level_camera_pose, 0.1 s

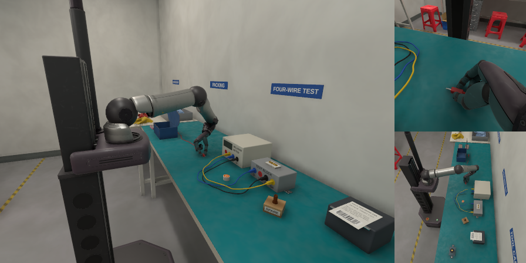R 37 427 1049, 20 84 -51, -93 0 -37, 0, tips 15 37 124, 16 58 125, 7 44 69, -10 40 61, -21 40 56. Base. Camera 444, 0 27 96, 100 -1 0
R509607512520584449407500463000t500500500i500500500m500500500r500500500l500500500 B500500500

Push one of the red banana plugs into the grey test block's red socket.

R509606512t502518493i503482493m500500497r500500498l500500498
